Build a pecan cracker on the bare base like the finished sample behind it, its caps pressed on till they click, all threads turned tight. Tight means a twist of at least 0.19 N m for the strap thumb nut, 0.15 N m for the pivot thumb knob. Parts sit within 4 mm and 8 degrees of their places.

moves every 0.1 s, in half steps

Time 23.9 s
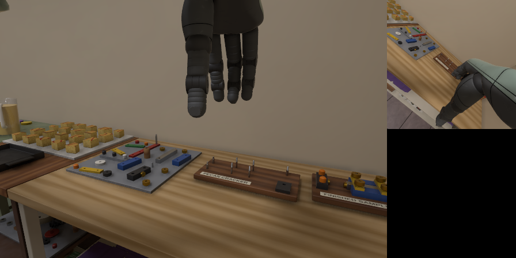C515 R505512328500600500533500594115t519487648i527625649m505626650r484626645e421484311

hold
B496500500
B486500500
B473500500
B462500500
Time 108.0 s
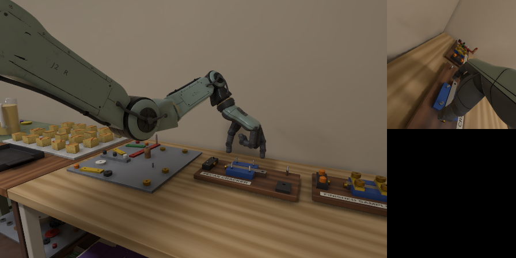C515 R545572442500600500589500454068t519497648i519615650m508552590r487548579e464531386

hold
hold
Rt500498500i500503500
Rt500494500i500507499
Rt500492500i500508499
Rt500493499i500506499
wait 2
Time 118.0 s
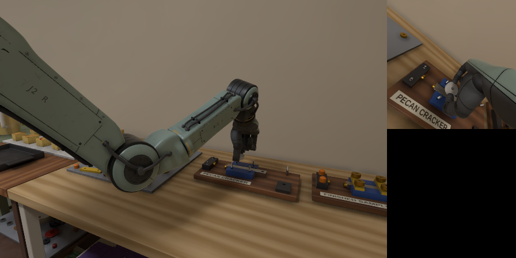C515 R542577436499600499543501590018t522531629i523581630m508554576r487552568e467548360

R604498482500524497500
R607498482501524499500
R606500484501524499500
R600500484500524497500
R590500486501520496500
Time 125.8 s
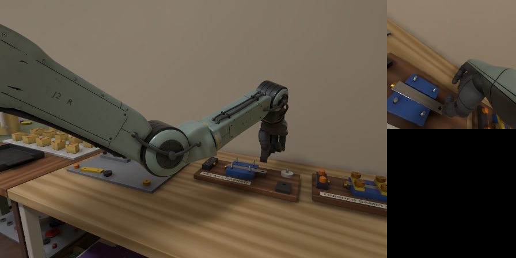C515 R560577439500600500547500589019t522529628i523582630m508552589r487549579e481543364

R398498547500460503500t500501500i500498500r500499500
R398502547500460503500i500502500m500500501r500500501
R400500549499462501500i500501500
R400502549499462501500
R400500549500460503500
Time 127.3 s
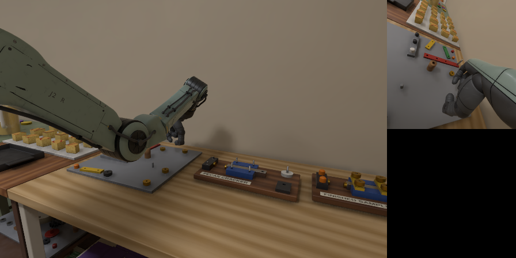C515 R478577479500600499441501581018t522530628i523582630m508552589r487548579e455544388

R401498547501462501500
R401500547500462500500
R404504547500462500500
R411510543501466501500
R430520534501474501500
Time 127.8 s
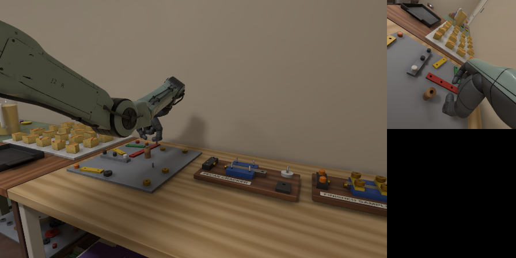C515 R451578492501600499416501555018t522530628i523582630m508552589r487548579e446532402

R453530521501482501500
R476538511501490501500
R493540504
R501530501
R500520500
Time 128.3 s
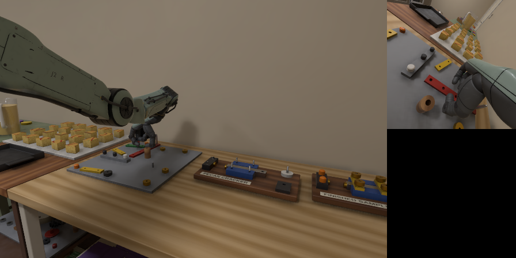C515 R444587496500600500412500547018t522530628i523582630m508552589r487548579e444528406

R500510500
hold
hold
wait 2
R501506499
R501512499
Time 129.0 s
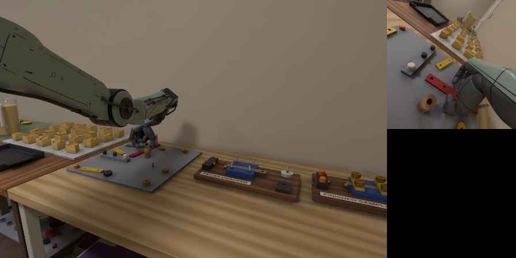C515 R444589496500600500412500547018t522530628i523582630m508552589r487548579e444528405

R500514500
R501514501
R500510500
R500508500
hold
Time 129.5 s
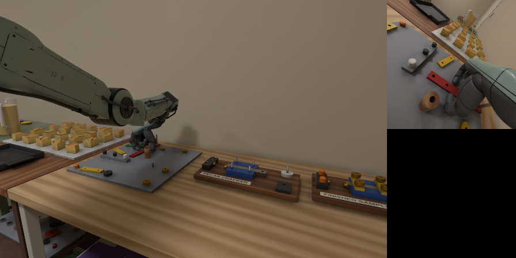C515 R444592496500600500412500547018t522530628i523582630m508552589r487548579e444527406

hold
Ri500501501
hold
Rt500503500i500497501
Rt500505500i500496500
Ri500495500
Ri501495500
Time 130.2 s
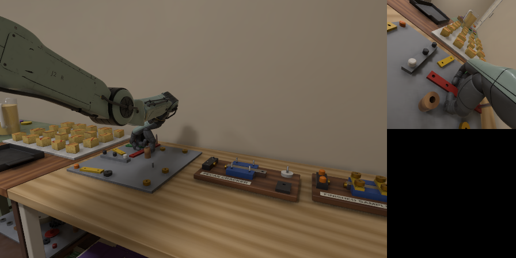C515 R444592496500600500412500547012t522534629i523578630m508552589r487548579e444527406

hold
Rt500502500i501496501
Rt500500499i500499499
Rt501505497i501495497m500500497r500500498
Rt501510495i501490495m500500496r500500496
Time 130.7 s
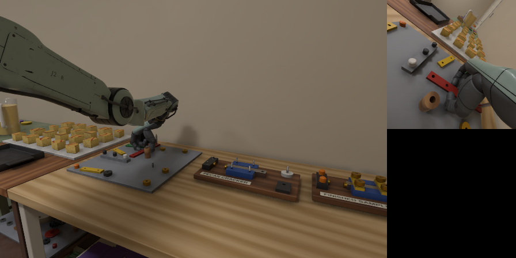C515 R444592496500600500412500547009t523536628i524575629m508552589r487548579e444527406

Rt501511496i501490496m500500496
Rt501512496i502488496m500500496r500500496
Rm500500496r500500497
Rt501513495i502487495m500500496r500500497
Rm500500496r500501497
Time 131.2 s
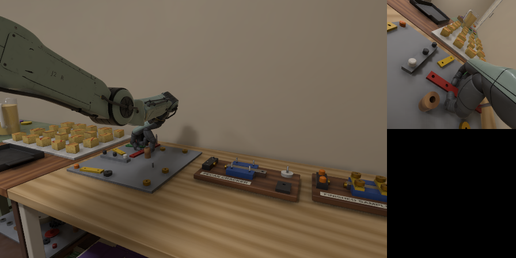C515 R444592496500600500412500547008t523536628i524574630m508552582r487548573e444527406

hold
R501502499m500500497r500501497
R503502494
R505502488m500501498r500501498
R508502483
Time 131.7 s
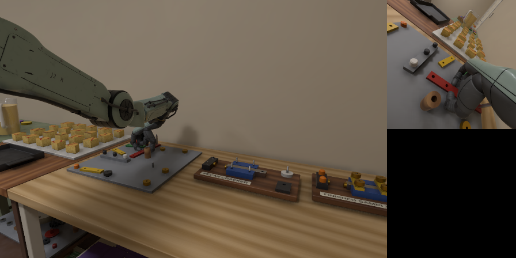C515 R445592495500600500412500547008t522536629i524574631m508553577r487550569e444529404

R511502480m500501498r500502499
R512502478
R509502481
R507502487
R503502491
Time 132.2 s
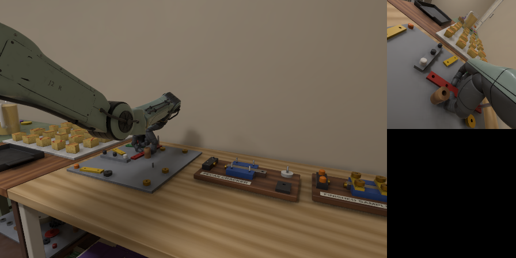C515 R447592490500600500412500547009t522536629i524574631m508554575r487552568e445536400

hold
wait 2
Rt500507497i501493497
Rt499500500i500499500
Rt500499500i500501500
hold
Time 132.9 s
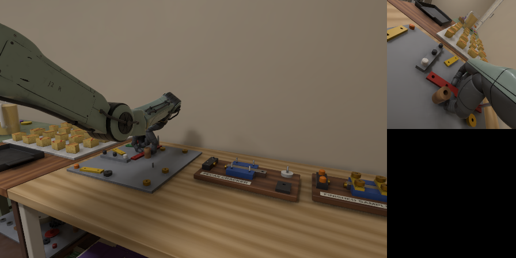C515 R447592489500600500412500547010t522535629i524575631m508554575r487552568e445536400

Rt500499500i500501500
Rt500498500i499502500
R500502500t500494500i499506500m500500501r500500501
Rt501492501i499509500m500499506r500498505
Rt500495501i499509501m500498509r500497508
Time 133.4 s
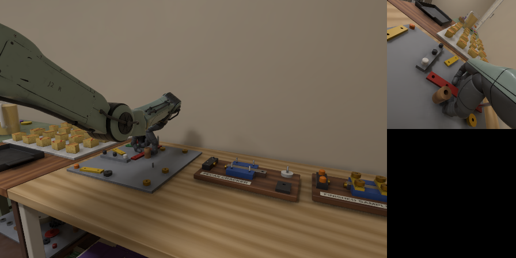C515 R447592489500600500412500547018t522529629i523580630m508553577r487551570e445536400

Rt500498500i499507501m500498509r500497508
Rm500500507r500499506
Rt500501499i500501500m500501505r500500504
Rt500505499i500496499m500501502r500500501
Rt500509498i501491498m500500497r500500497
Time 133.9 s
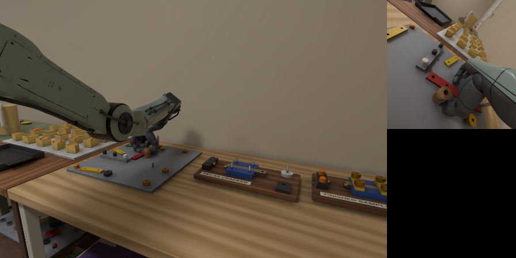C515 R447592489500600500412500547018t522531628i523582629m508552588r487548579e445536400

Rt501512496i502488496
R500496500t501508498i501492498m500500496r500500496
R500486500t500493502i499507503m500500503r500500503
R500474500t500491502i499508503m500500505
R500462500r500500504
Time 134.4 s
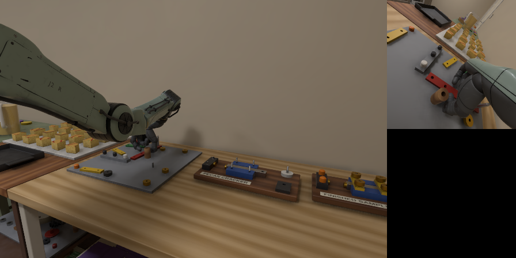C515 R447589489500600500412500547019t523530629i523583630m508552589r487548579e445536400

R500456500t500498500i500501500
R501456501t500501500i500499500
R501464501
R500476500
R500490500
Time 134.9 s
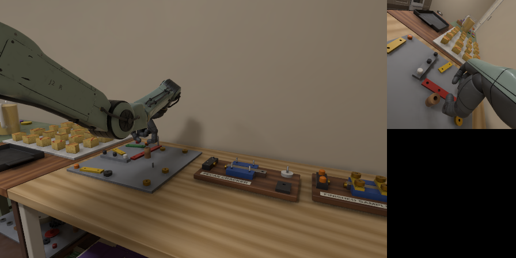C515 R447580489500600500412500547019t522530629i523583631m508552590r487548580e445535401

R500498503
hold
hold
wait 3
Re500510503
Re502518504
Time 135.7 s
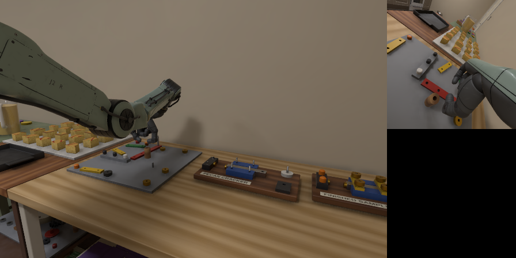C515 R447579490500600500412500547019t522530629i523583631m508552590r487548580e445535401

R500498500e502522504
Re503522506
Re503522506
R500500500e502520504
R500502500e502514504
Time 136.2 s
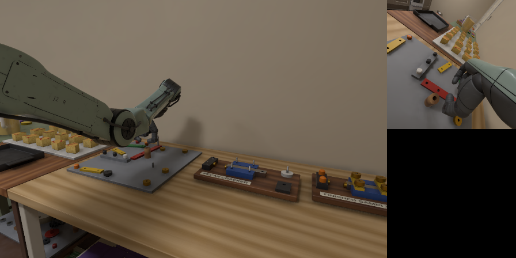C515 R448579490500600500412500547019t522530629i523583631m508552590r487548580e446541402

Re500508503
hold
hold
hold
hold
R503500503
